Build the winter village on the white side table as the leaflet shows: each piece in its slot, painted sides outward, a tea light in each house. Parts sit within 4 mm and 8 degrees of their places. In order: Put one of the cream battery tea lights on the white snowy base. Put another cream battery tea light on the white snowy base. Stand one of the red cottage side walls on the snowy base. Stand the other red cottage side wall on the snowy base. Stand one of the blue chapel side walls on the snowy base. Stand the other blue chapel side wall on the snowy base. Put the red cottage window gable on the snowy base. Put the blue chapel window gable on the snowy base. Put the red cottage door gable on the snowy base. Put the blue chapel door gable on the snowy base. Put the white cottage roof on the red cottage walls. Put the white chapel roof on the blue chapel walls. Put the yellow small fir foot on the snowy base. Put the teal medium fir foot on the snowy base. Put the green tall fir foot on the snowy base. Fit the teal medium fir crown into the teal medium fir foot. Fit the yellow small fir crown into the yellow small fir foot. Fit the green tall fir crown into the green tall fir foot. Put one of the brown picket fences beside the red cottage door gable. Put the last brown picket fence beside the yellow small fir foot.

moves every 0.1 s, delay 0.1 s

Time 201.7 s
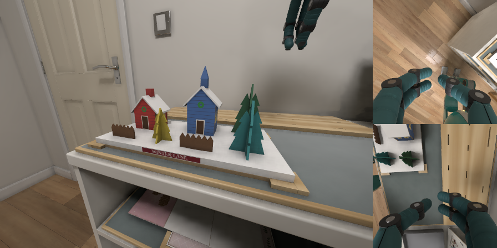C517 R558479321499600500534500594009t500486645i512512647m488512647e618443284 L406480288500600500595500532009t500514646i512488646m488487647e367441228 E487517

hold
hold
hold
hold
hold
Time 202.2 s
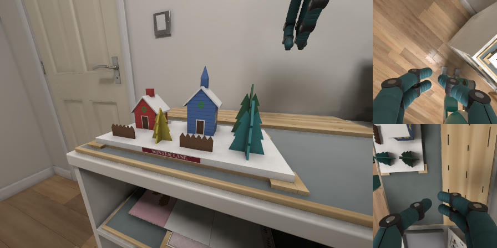C517 R558479321499600500534500594009t500486645i512512647m488512647e618443284 L406480288500600500595500532009t500514646i512488646m488487647e367441228 E487517

done
